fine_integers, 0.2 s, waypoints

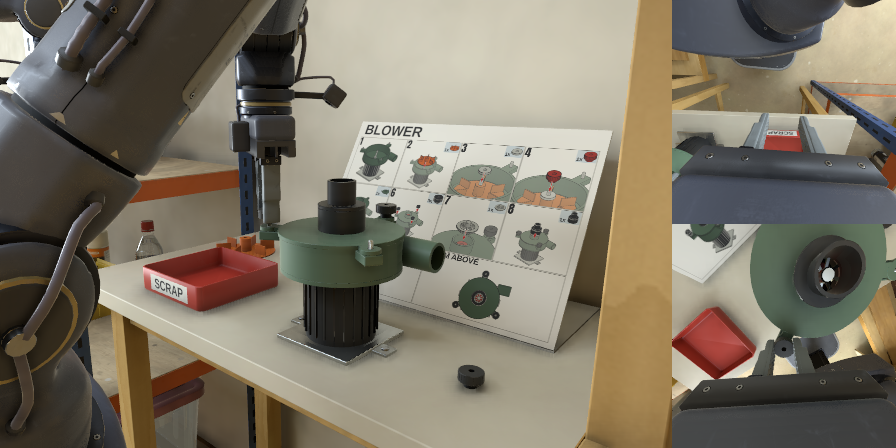R 420 -32 165, 0 0 -100, -46 -89 0, 25. L 255 163 180, 0 0 -100, 0 100 0, 42. Base. Camera -8 -564 304, 70 68 -23, 69 -72 0
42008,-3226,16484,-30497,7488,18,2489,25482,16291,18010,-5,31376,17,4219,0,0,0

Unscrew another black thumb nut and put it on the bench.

41959,-3325,16674,-31409,-337,38,0,25461,16289,18021,-6,31378,19,4219,2,-5,0
